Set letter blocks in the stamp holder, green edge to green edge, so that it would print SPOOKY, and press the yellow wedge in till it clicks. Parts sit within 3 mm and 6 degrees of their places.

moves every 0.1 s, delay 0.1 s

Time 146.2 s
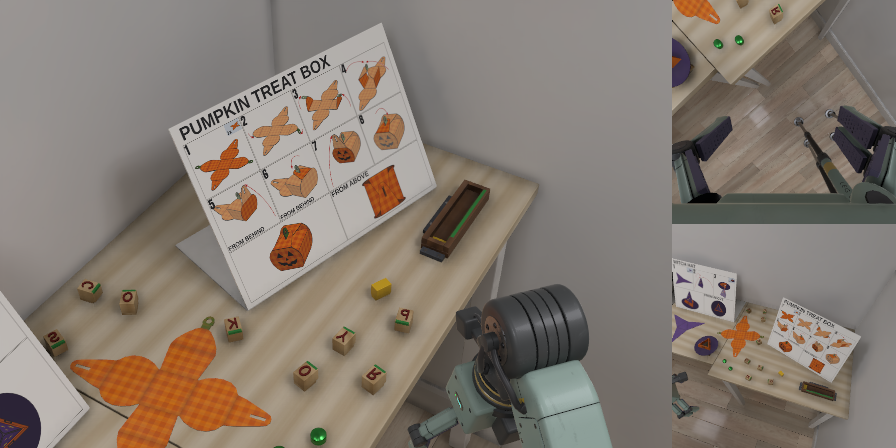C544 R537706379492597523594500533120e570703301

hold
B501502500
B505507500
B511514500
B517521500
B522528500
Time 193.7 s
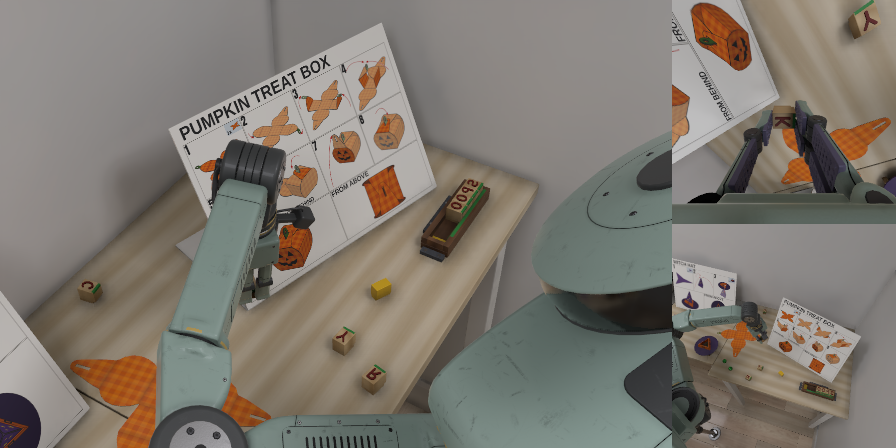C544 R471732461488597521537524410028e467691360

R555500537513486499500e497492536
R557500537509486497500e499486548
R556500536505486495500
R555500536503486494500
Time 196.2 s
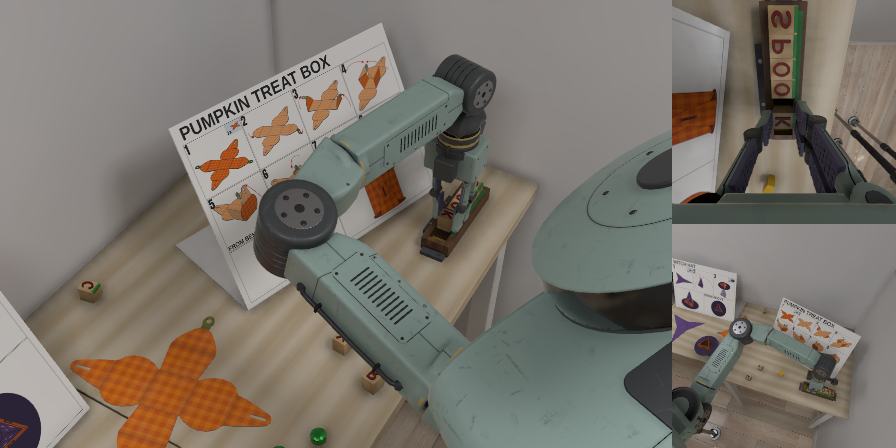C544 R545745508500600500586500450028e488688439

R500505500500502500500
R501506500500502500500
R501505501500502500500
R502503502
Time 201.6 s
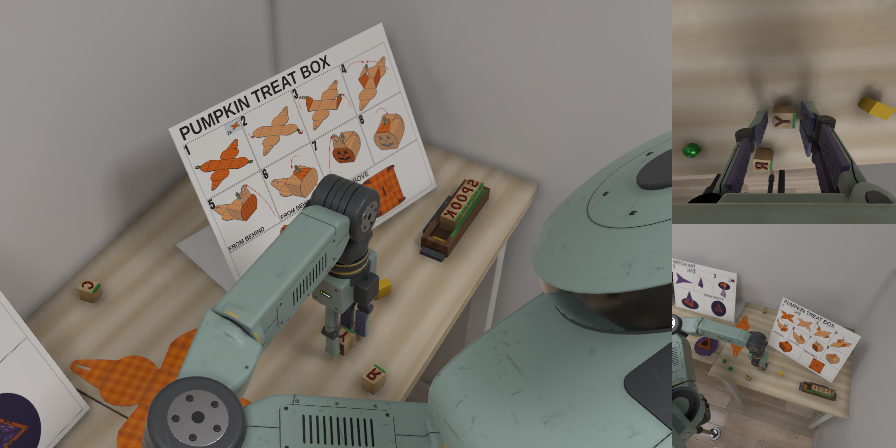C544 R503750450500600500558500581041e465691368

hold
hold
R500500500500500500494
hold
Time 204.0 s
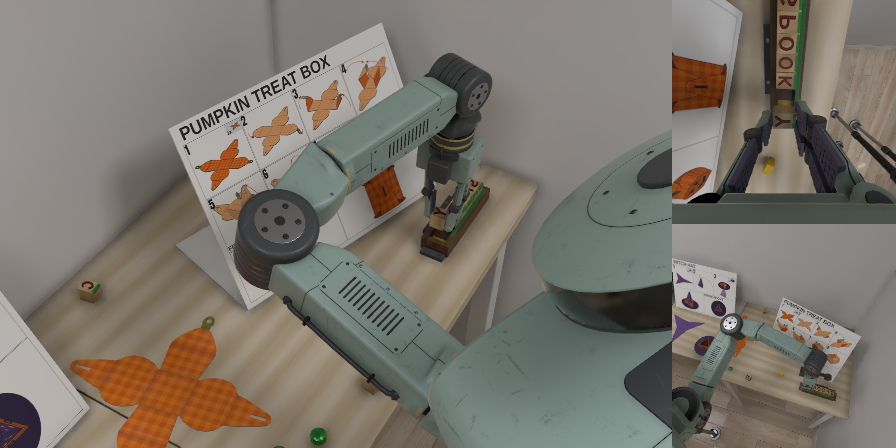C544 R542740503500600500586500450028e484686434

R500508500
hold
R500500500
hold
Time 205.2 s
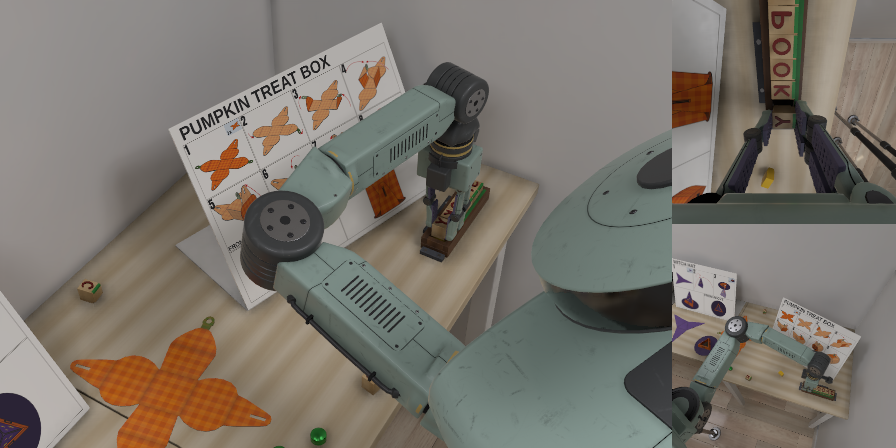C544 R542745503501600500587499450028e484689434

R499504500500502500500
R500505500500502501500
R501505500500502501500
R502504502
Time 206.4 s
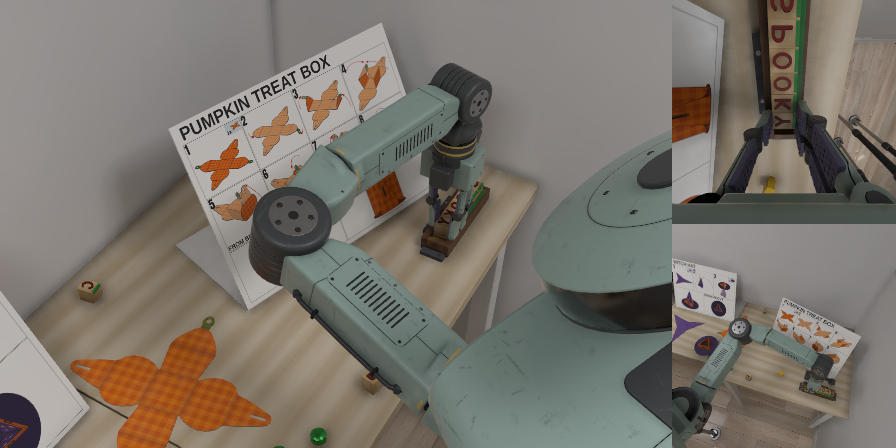C544 R544747506500600499586500449028e486690437

hold
R499501501500500500514
hold
R500500500
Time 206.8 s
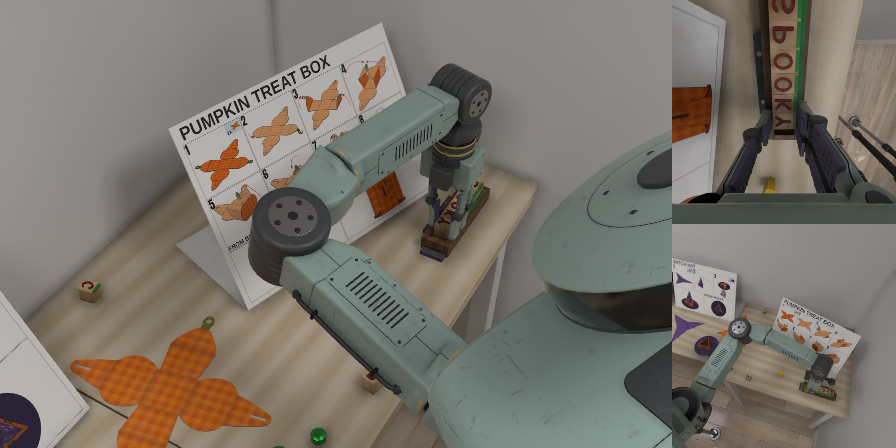C544 R543747507500600500586500450031e486690437

hold
hold
R499491500501499500500
R499478499502496500500
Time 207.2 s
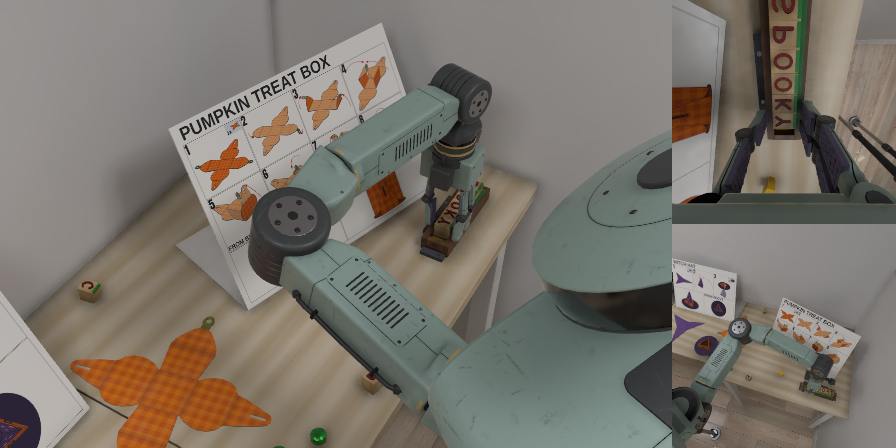C544 R543746507500600500587500450042e486689437

R492471491507488502500
R483473479514478503500
R476484471518472503500e473482450
R474494469519469501500
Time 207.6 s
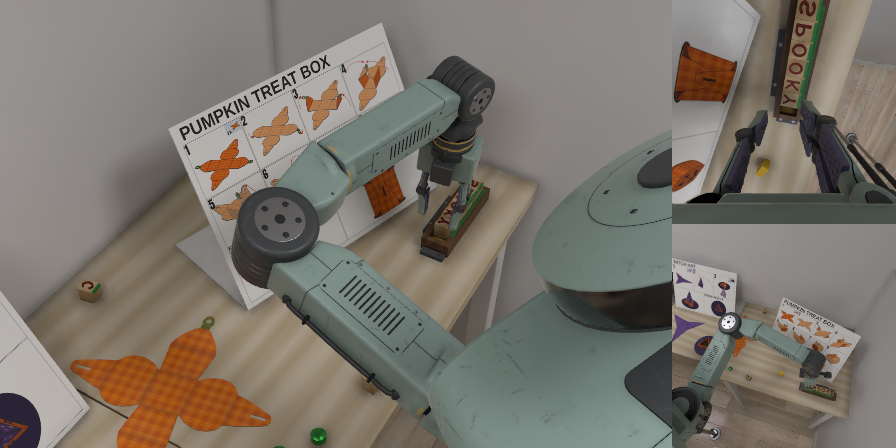C544 R539737501496599513595508470042e482683429

R474502469517467498500
R474503469515467495500
R473504466511467492500
R471504463507467489500
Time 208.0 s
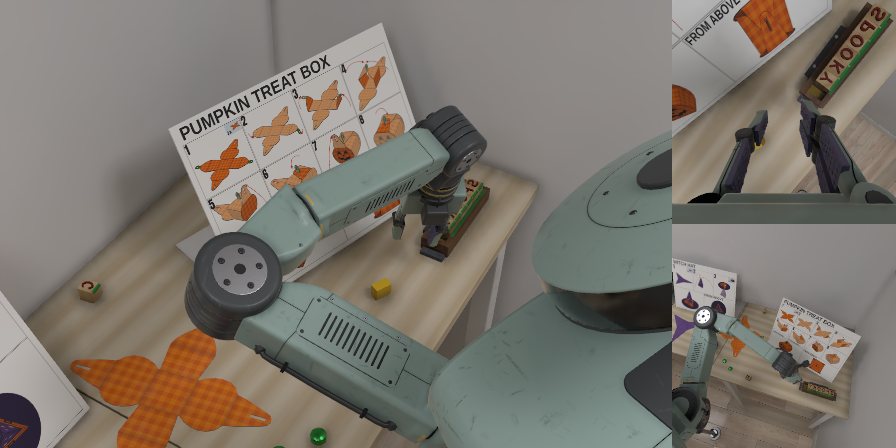C544 R529737488488594533598507517042e472679407

R472504464504471489500
R476504469502478492500
R485503480500487496500
hold
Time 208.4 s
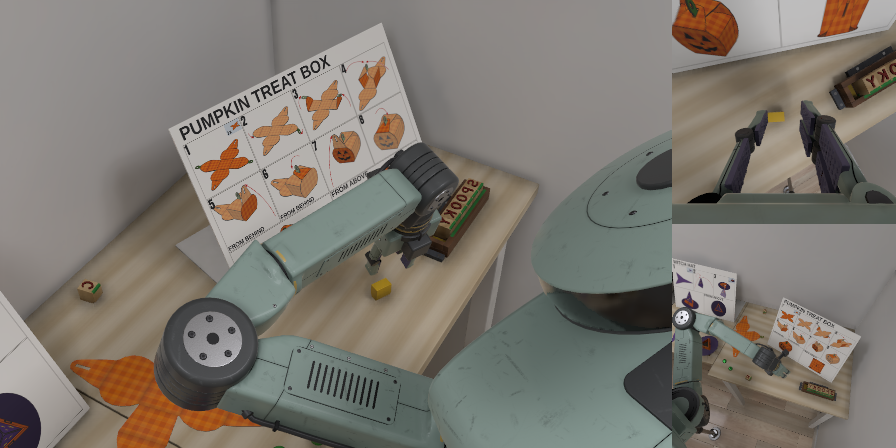C544 R518739474488593534585492553042e467682383

R499500499
hold
hold
R500503501497500499500
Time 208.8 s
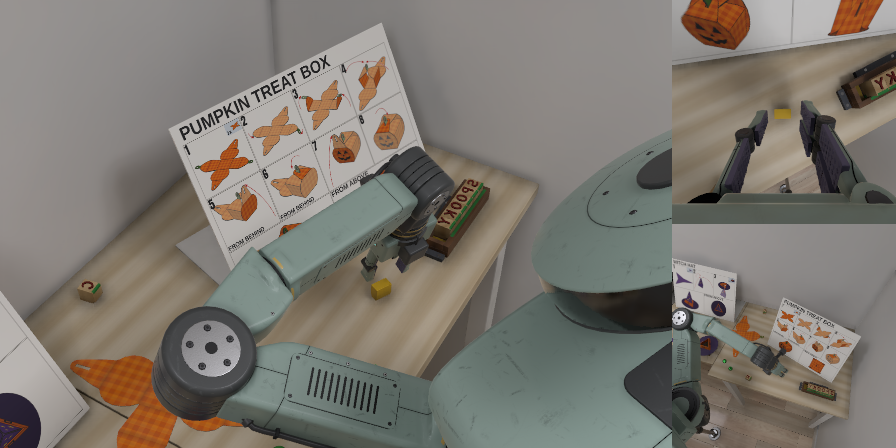C544 R517739473487593534584492553042e467682383

R500508502492500497500
R500511502486500495500
R500513502481500493500
R500515502481501493500
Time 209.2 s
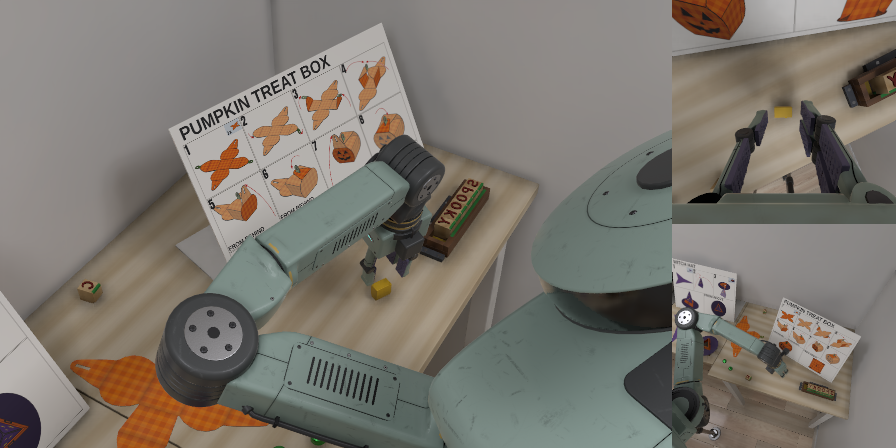C544 R517742474492598520584495554042e467682388

R500517502483501494500
R500517502489500496500
R500514501e499510509
R500509500499500500500
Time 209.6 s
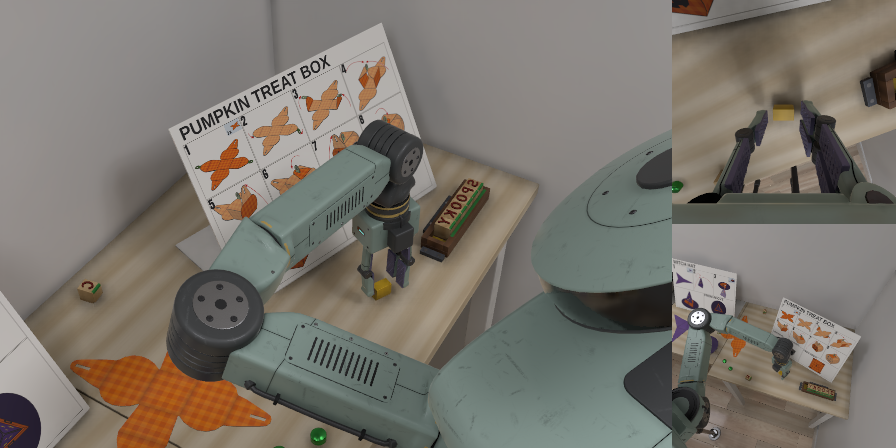C544 R517749475500600500584500555042e468685399

hold
hold
hold
R500499500500500500478
hold
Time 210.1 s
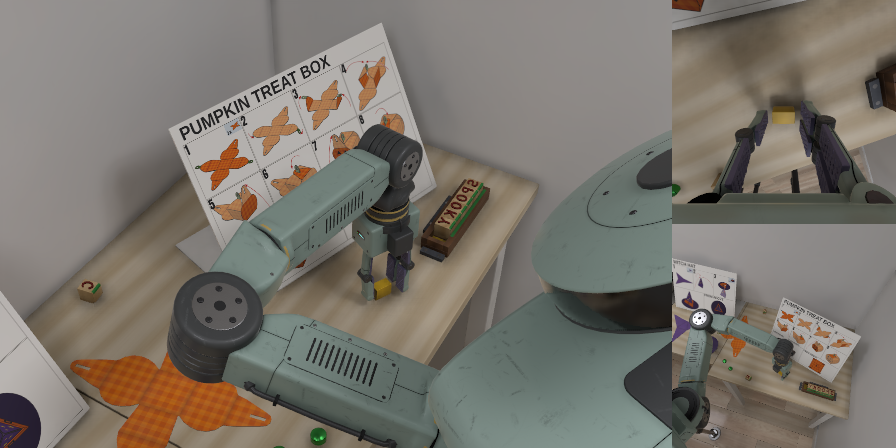C544 R517750475500600500584500554042e468687399

R500500500
hold
hold
hold
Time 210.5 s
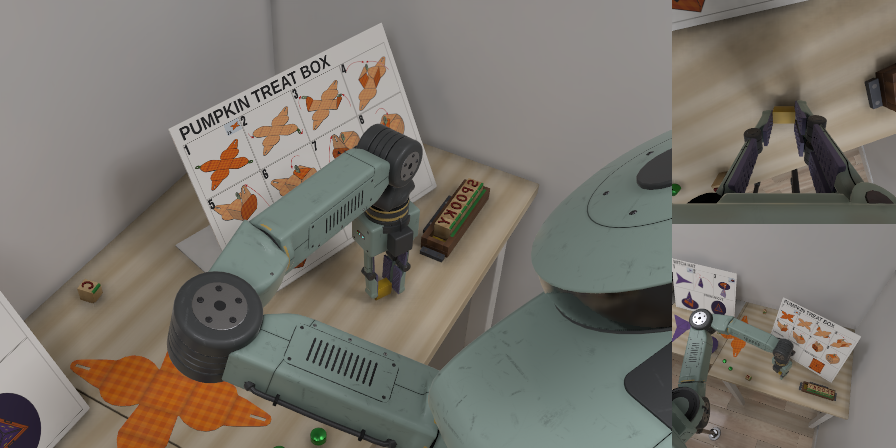C544 R517750475500600500584500554027e468687399

R499497500501500500500
R499486500502501500500
R501474502505505501490
R506466507512514504500
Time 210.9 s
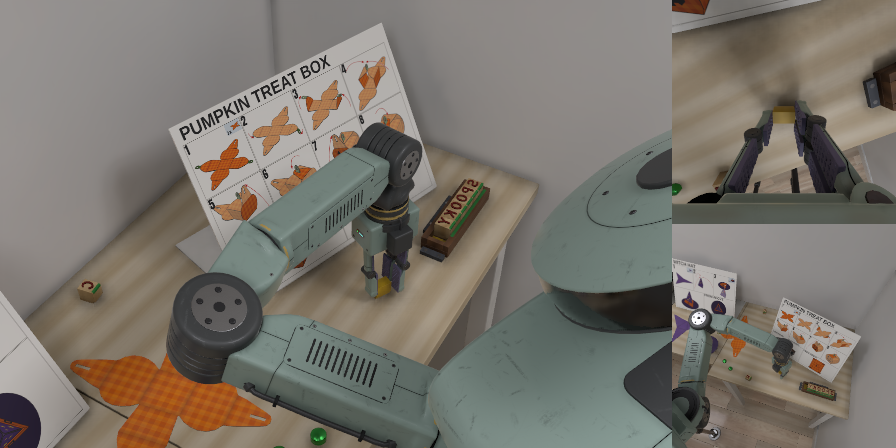C544 R517748475500600501584499554027e468686398

R511468513516522507500
R518475521514529508500
R523485526508532508500
R526493529503534508500
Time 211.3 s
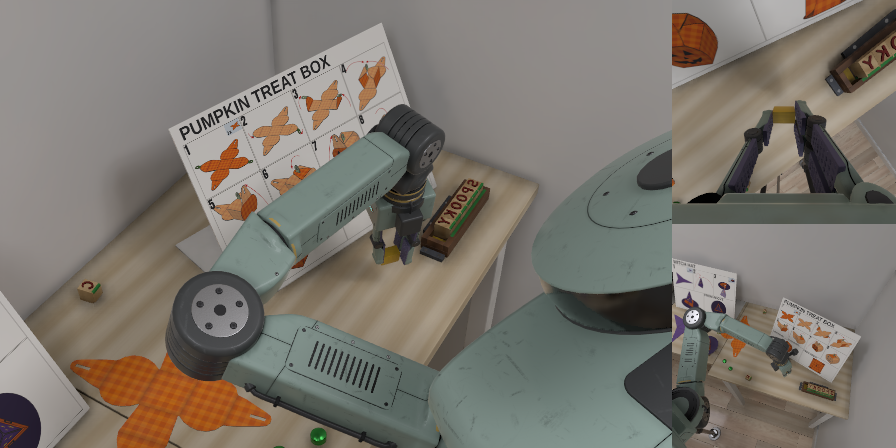C544 R521735480495598519596499529027e469682397

R526498529499534507500
R526501529494534506500
R526505528489532504500
R526514526484529500500
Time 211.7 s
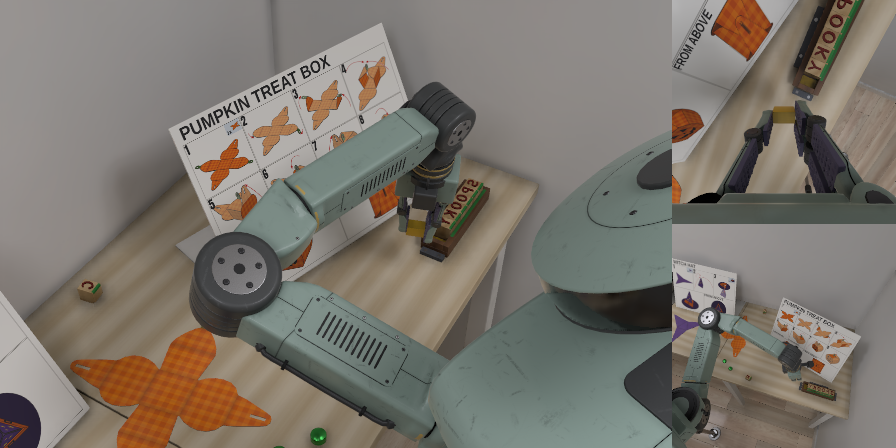C544 R531734492495598520598509481027e473682413

R521520521483522498500
R512521513488513498500
R504516504
hold
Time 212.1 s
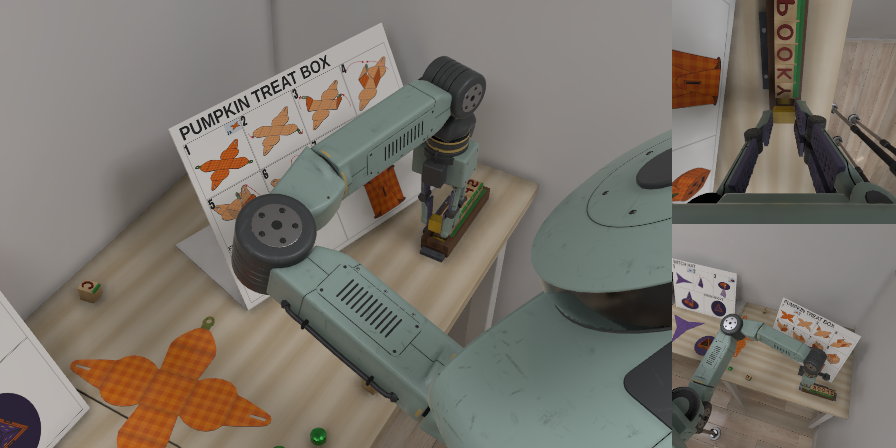C544 R540741500500600500587500450027e482687431

R500502499
hold
hold
R500500500501500501500
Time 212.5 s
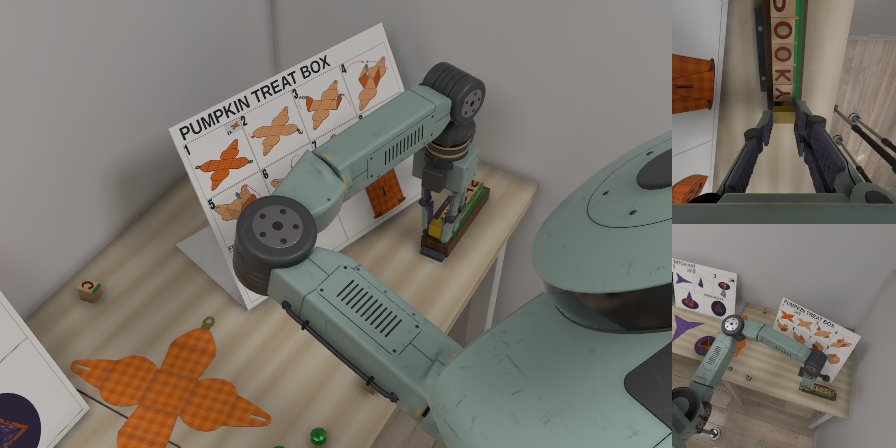C544 R540742500500600500586500450027e482688431

R501501502503500504500
R503502503505499507500
R504502503504499508500
R503503502
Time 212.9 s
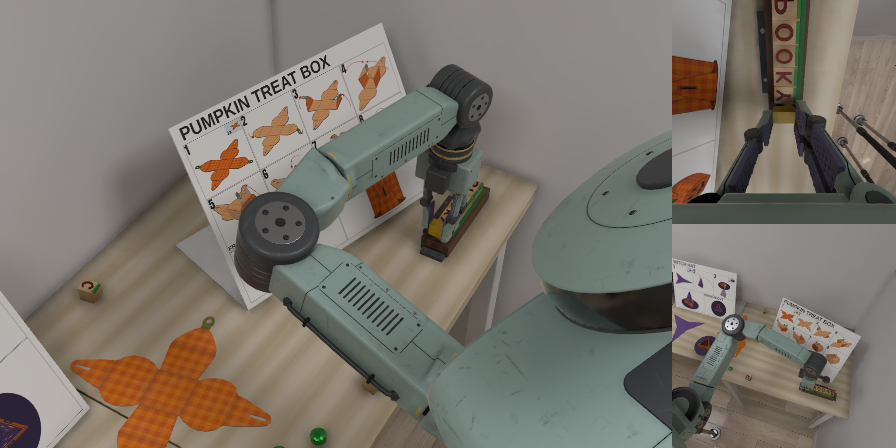C544 R540743501495600503587506450027e483686432

R501504500
R501503499e498505500
R502501498
R501503499500500498500
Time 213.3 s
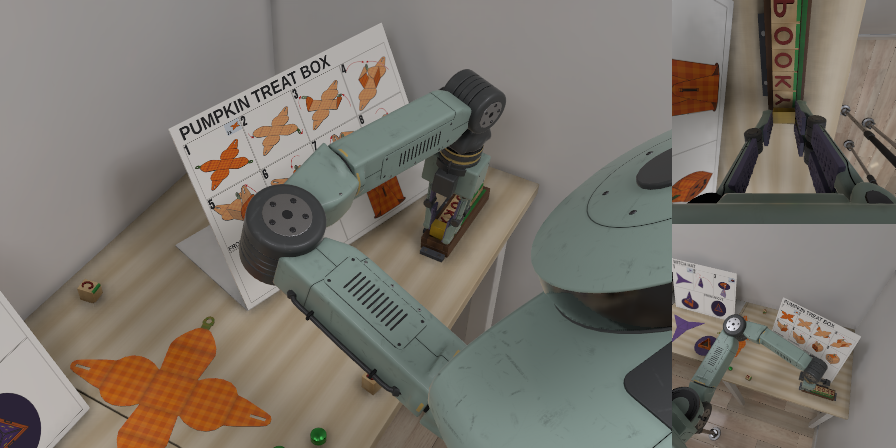C544 R541744501491599505586511451027e484685433

R500504500498500497500
R498505501497500494500
R498504501496500494500
R497505501497500495500
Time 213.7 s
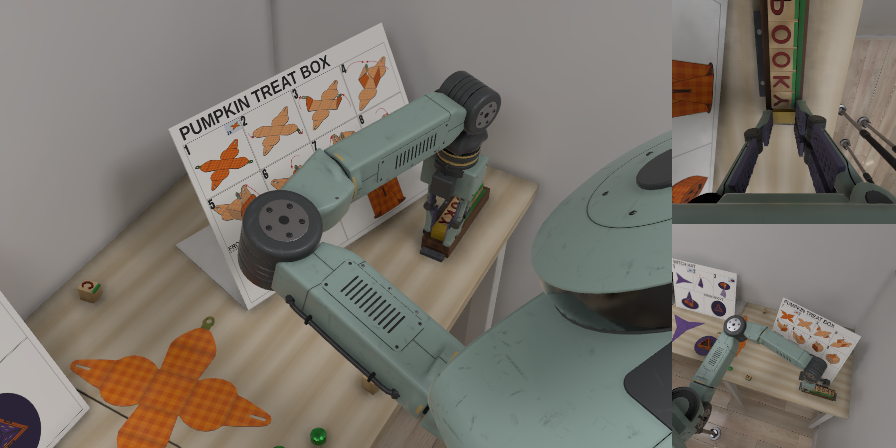C544 R541745501495600503587506451027e483688433

R498505501
R499506501
R499507500500500500500
R499509500
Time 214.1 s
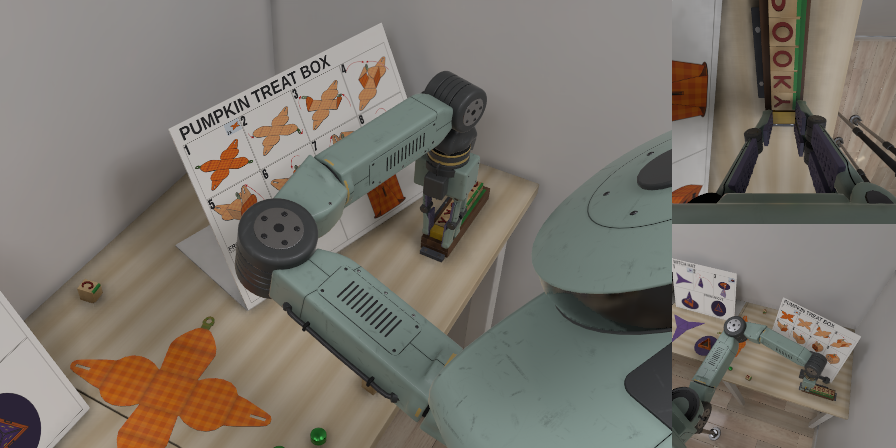C544 R541747501500600500587500450027e482690433

R499511500
R500513501
R500514501
hold
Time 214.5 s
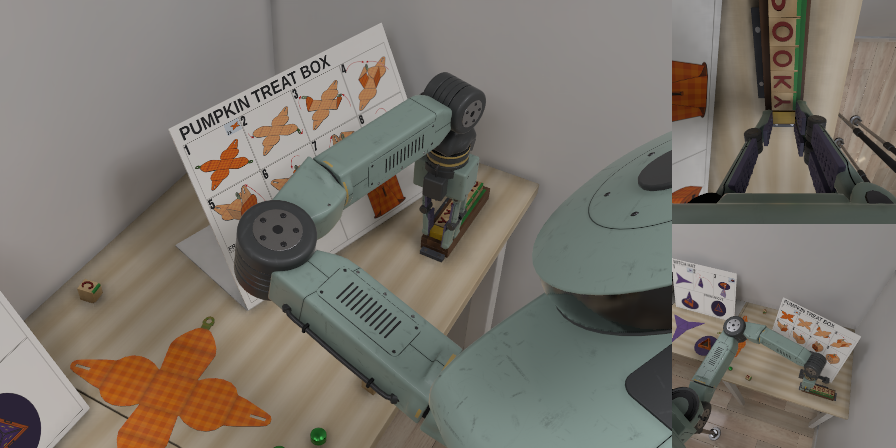C544 R541747501500600501587500450027e482691433

R499513500
R499510500
R499507500
R500505500
R500502500
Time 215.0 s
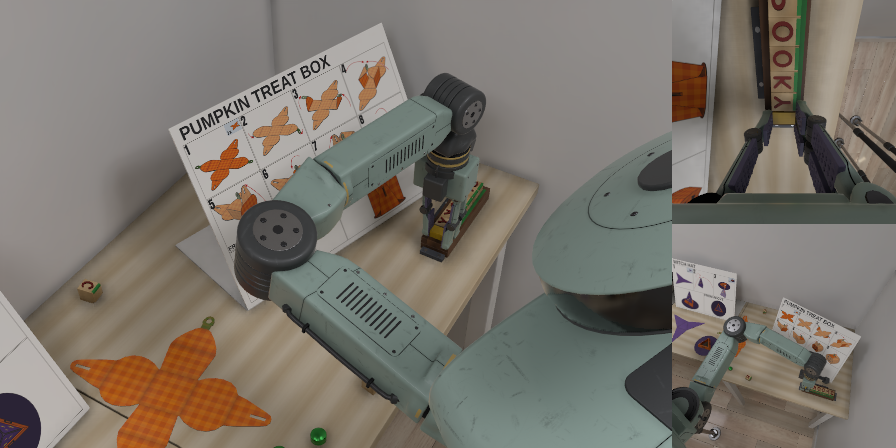C544 R541747501500600501587500450027e482691433

R500500500
hold
hold
R500500500500500500518
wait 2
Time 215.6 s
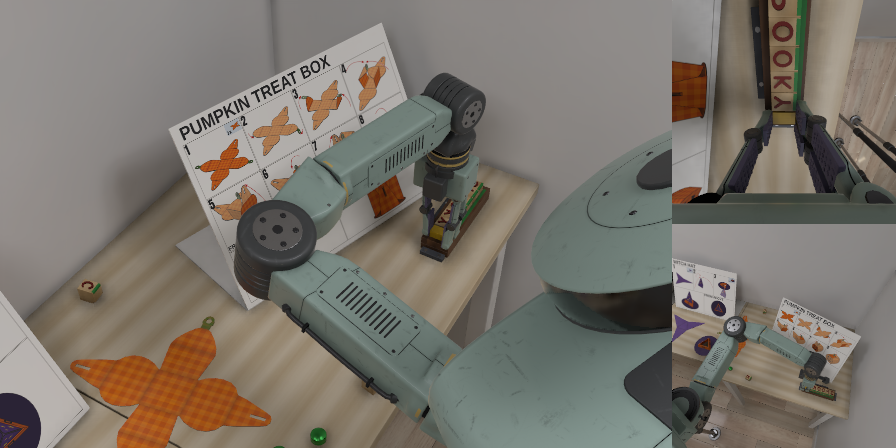C544 R541747501500600501587500450029e482691432

R500500500
hold
hold
R500497500
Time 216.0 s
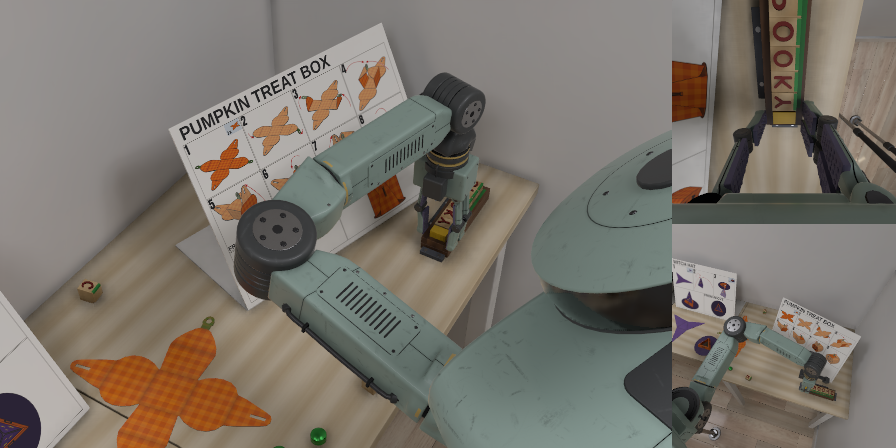C544 R541747501500600501587500450045e482691432

R500486500
R500472499503500501500
R501459493510500501500
R502454485517500501500
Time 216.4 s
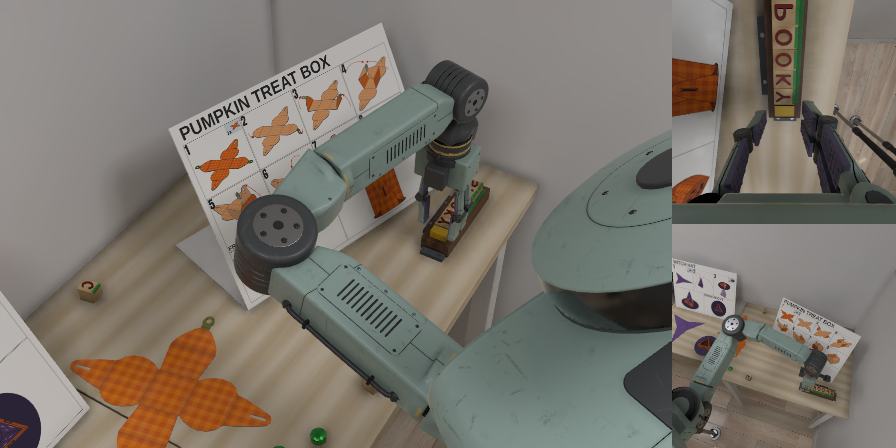C544 R541740501499600504587502450045e482688432

R502453475522500502500
R502458469522500502500e482483454
R502467469517500502500e485490461
R502477477511500501500
